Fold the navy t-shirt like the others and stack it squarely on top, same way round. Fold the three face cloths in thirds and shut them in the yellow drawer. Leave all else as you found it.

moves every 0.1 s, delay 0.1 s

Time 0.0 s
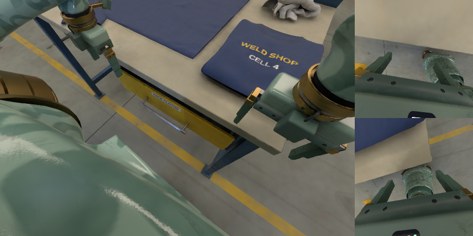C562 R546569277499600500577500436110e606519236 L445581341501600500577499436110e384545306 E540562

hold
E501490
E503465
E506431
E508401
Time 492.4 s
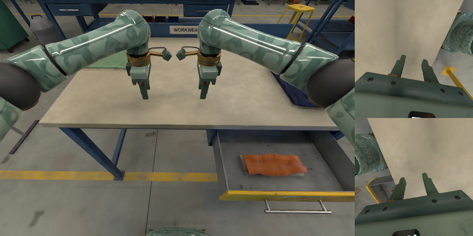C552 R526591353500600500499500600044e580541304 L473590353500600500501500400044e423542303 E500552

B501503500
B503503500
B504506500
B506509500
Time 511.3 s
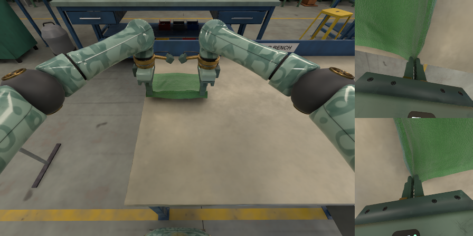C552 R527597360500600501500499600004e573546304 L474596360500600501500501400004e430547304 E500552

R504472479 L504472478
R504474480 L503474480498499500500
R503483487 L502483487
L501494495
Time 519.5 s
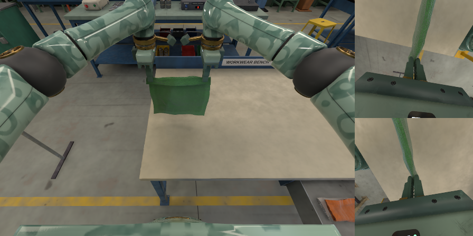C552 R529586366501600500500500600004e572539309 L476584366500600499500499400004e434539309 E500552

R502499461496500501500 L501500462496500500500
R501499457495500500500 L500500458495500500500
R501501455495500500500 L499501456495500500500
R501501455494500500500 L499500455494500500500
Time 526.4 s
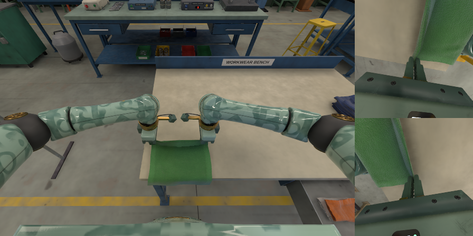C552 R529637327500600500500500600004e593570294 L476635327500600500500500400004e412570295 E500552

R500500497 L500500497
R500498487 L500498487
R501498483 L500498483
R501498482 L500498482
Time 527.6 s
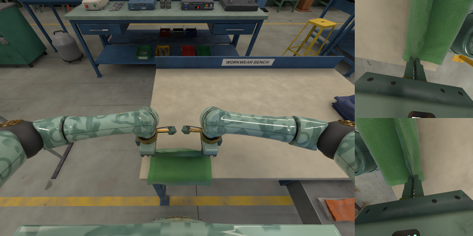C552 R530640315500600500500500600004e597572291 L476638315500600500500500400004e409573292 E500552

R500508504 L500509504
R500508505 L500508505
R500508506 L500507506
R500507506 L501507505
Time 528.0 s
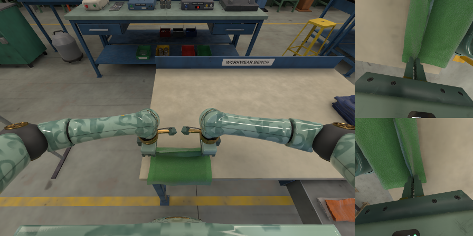C552 R530644317500600500500500600004e595574291 L476642317500600500500500400004e410575291 E500552

R500504503 L500505503
R500501501
hold
hold
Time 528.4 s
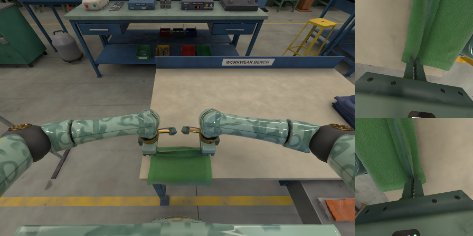C552 R530645318500600500500500600004e595575290 L476644318500600500500500400004e410576291 E500552

hold
R499502499 L501502500
R499505499 L501504501
L500504500
L500501500
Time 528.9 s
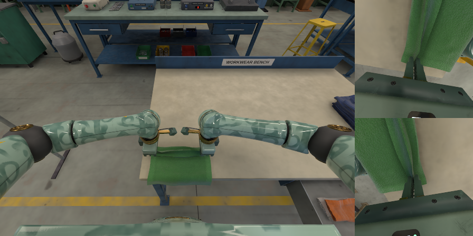C552 R529647318500600500500500600004e594575290 L476645318500600500500500400004e411576291 E500552

hold
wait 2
R500500499500500500510 L500500498500500500510
R500500497500500500515 L500500497500500500515
R500500496 L500500496
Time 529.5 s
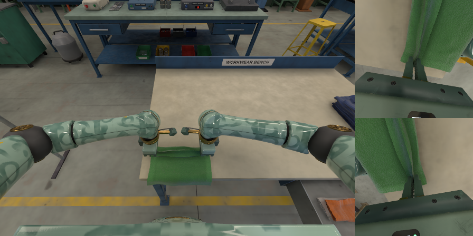C552 R529647318500600500500500600017e595575290 L476645318500600500500500400019e411576291 E500552

R500500496500500500507 L500500495500500500507
R500500495 L500500495
R500501495500500500507 L500500496500500500507
R500501496 L500500496
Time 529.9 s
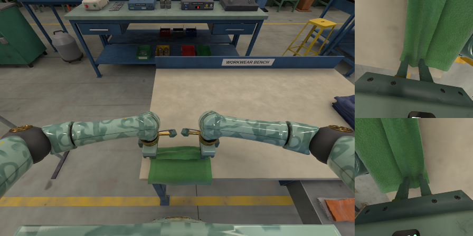C552 R529647316500600500500500600033e595576290 L476645316500600500500500400033e410576290 E500552

R500500496500500500507 L500500496500500500506
R500500495 L500500495
R500500495500500500506 L500500495500500500507
R500500495 L500500496
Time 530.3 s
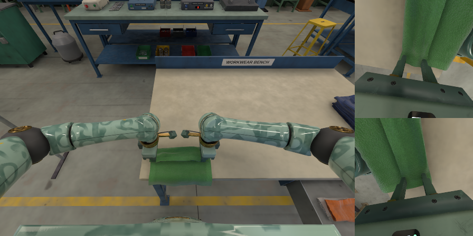C552 R529647315500600500500500600040e596576289 L476645315500600500500500400039e410577290 E500552

R500501496 L500500496
hold
R500500499
hold
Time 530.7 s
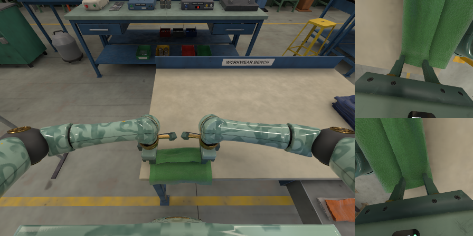C552 R529647313500600500500500600046e596576289 L476645313500600500500500400046e409577290 E500552

hold
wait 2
R501495499 L500494499
R501489498 L500489498
R501486498499500500500 L500487498
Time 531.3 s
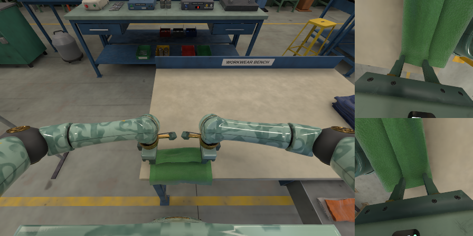C552 R530644313500600500500500600046e597575289 L476643313500600500500500400046e409576290 E500552

R501487498500500501500 L499487498500500499500
R505490496502500505500 L496490496502500495500
R509492495505500510500 L492492495505501490500
R511493494507499513500 L490493494506502487500
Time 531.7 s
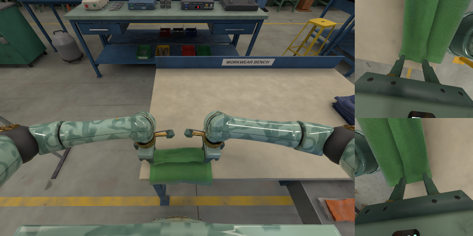C552 R532640311492600503500497600046e604573286 L475638312507600504499504400046e402574287 E500552

R511492495507498513503 L490492494507502487500
R511492495507498513500 L490493494507501487500
R511492495507499513500 L490493495506501487500
R511492494507499513500 L490492494506501487500
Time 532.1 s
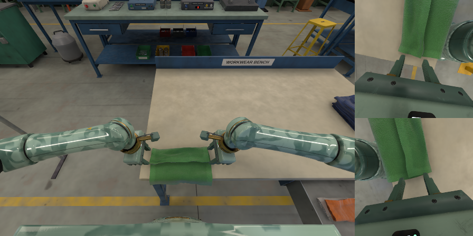C552 R537637309473595514499486599049e617572273 L470635310527595514499514401046e389573275 E500552

R511493494507499512500 L490493494507502488503
R509497492510498509500 L492496491510503490500
R507500489513497507500 L494500488513503493500
R505501487515497506500 L495501487515503494500
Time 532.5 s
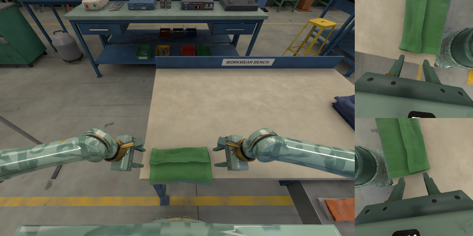C552 R541635306459587526499471596049e626569260 L466633306541588526498530404049e379572263 E500552

R505501487516497506500 L495501487516503494500
R505501487516497505500 L495500486515503494500
R506500487516497505503 L494500486515503494500
R506500488515497506500 L494500487516503494500
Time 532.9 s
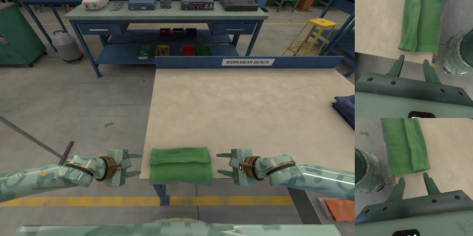C552 R543636301452577542498452587049e630568251 L464634301548577541497548412049e374571253 E500552

R506500488515497506500 L495500487516503494503
R506500487516497505500 L495500487516503494500
R505500487516497505500 L495500487515503495500
R505499487516497505500 L495499486515504495500
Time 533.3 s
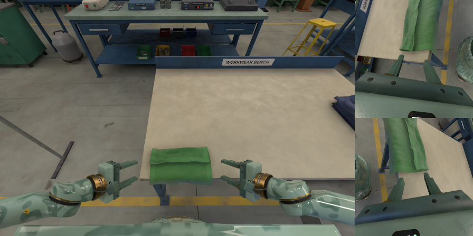C552 R545636295444562555499433574052e633567239 L461634295556562555499567426052e371570240 E500552

R504499487515496505500 L496499487515504495500
R502502489513497503500 L499502488513503496500
R498504492511498502500e480524451 L502504491511501498500e512516464
R495504495511499501500 L504504493510501499500e517519461
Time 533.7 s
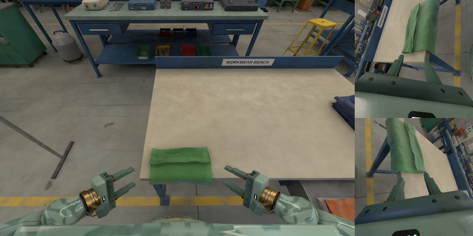C552 R546637290437545563500418558052e629574217 L460635290563545564500582442052e373574222 E500552

R498505495510499500500e445537424 L503505494510501500500e521520457
R502508493510500499500e435533429 L501508493509500501500e516514471
R503508492510500499500e442522451 L501507492509500501500e505505495
R499505494510499500500e453515469 L504505493510501499500e499502509
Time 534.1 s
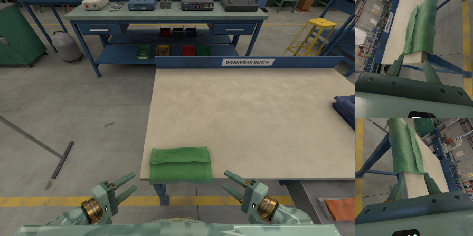C552 R546640287436536568499411546052e605587190 L461638287563537569499589454052e379579211 E500552

R498505494511499500500e459512479 L505505493511502499500e499504511
R497508490514499500500 L505507489514502499500e503508509
R496510487517498501503 L505509486517502499503e508512505
R496510486519498501500 L506510484518503499500e512516502
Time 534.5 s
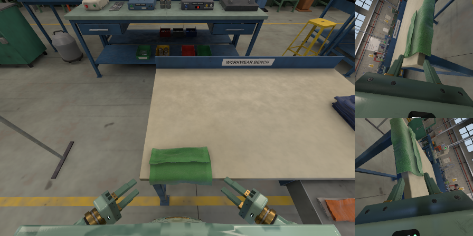C552 R545644282434521572499404528055e587592182 L463642282565521573499596473056e380583215 E500552

R495511489518498501500 L508511486517503499500
R488515499513499500500 L517515497513502499500
R481517508508500500500 L524517508508501499500
R486512508 L517511509503500500500
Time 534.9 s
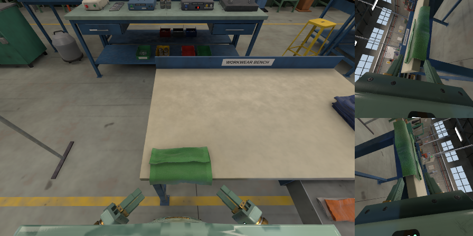C552 R539650280433506574500400508055e576598186 L469648281567505574500600493055e389593216 E500552

hold
hold
R500500499
hold
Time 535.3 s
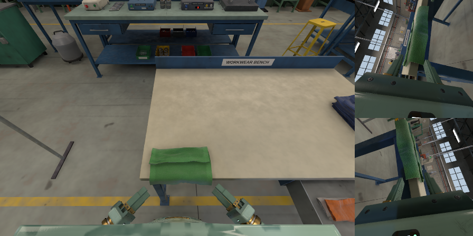C552 R538651281433505574500400507055e575599187 L471649281567505574500600493055e390594217 E500552

hold
hold
R501500501 L499501500
hold
hold
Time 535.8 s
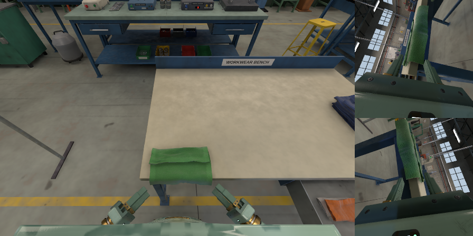C552 R538651281433506574500400508055e576599187 L471649281567505574500600493055e390594216 E500552

hold
R498486502498500500511 L502485503497500500511
R496471504495500500523 L503471506495500500523
R496466505494500500500 L504466506494500500500
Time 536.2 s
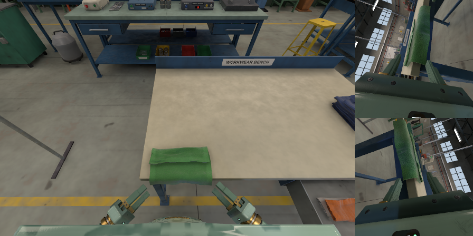C552 R537645283433508574500401511078e578597185 L471643283567508574500599489078e387591216 E500552

R496467505494500500512 L503467506494499500512
R496466505494500500500 L503466506494499500500
R496469507494500500500 L504469509494500500500e497491486
R494480518492499501500e529500516 L506481521492500500500e508504488
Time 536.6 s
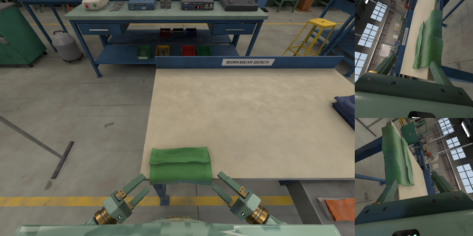C552 R536633285433515573499402519090e584593182 L473631285567515573499598481090e384586213 E500552

R492494531490499501500e537509537 L509494532491500500500e525520486
R492500536490500500500e543510550 L510498537491500499500e547532476
R494500534490500500500e531509547 L508499535491500500500e559535476
R494499533490500501500e505515535 L505501533490500501500e554532493
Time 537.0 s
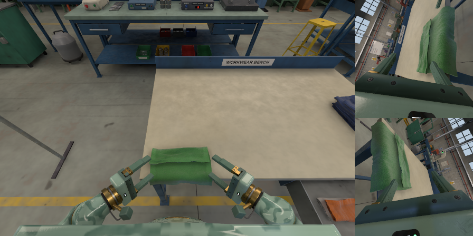C552 R533630298433524570499405532090e600594195 L476627298567523570501595468090e395593205 E500552

R494499536490500500500 L505502536489500501500
R496505536489501499500 L505506536489500500500
R499511533489501499500 L504510533490500500500
R500511521493500500500 L502511521493500501500
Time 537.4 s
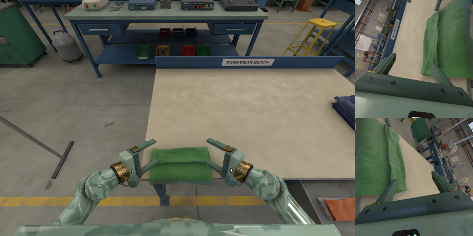C552 R531631313433534566500411546090e597603210 L479629314567534566500589454090e413606209 E500552

R500508508 L501508508
R500507501 L500507500
R500506499 L500506498
R501504500 L500505499
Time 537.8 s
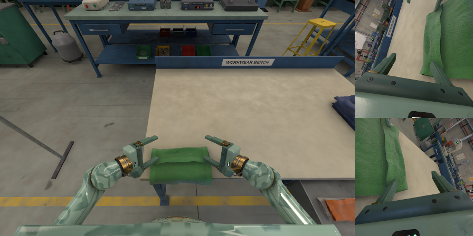C552 R531635317433537564500413550090e595605216 L479633318567537564500587450090e416608215 E500552

L500502500
hold
hold
R500502500 L500501500
R500503500 L500503500
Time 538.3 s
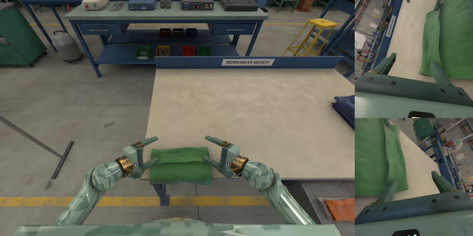C552 R531635317433537564500413550090e595605216 L479633318567537564500587450090e415608215 E500552

R500502502 L500502503
R500502504 L500501506
R500502505 L500501508
R500501505 L500501509
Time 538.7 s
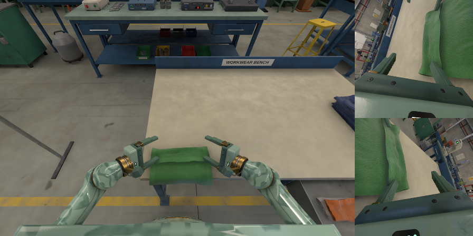C552 R531636318433537564500413550089e595606217 L479634319567537564500587450090e416609217 E500552

R500501505 L500501509
R500501505 L500501508
R500501505 L500501508
R500501505 L500501508
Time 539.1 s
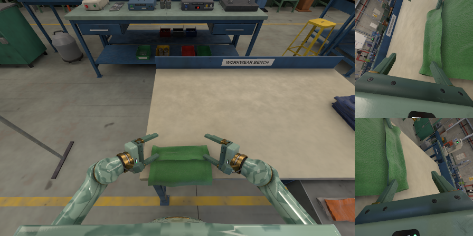C552 R531636320433537564500413550089e594606219 L479634323567537564500587450090e416609220 E500552

hold
L501501502
hold
hold
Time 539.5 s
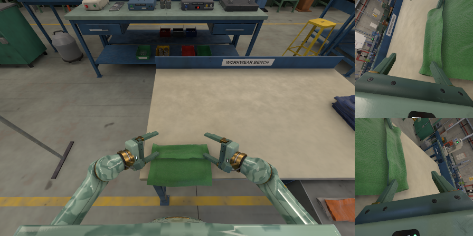C552 R531636321433537564500413550089e594606220 L479634324567537564500587450090e416610221 E500552

hold
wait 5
R500491499 L499491499
R502483496500501500497 L497483495501500500497
R504485484503501500500 L495485481503500500500e490493481
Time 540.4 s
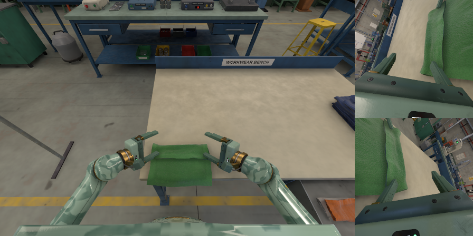C552 R531633321433537564500413550090e594606219 L479631324567537564500587450090e416610221 E500552

R506492472506500500500e514487474 L493492467505500500500e485488468
R507496467507500500500e518482472 L492496461507500499500
R506498467507500500492 L492498461508500499491
R504500469508499501500e519480479 L493500465508500499500
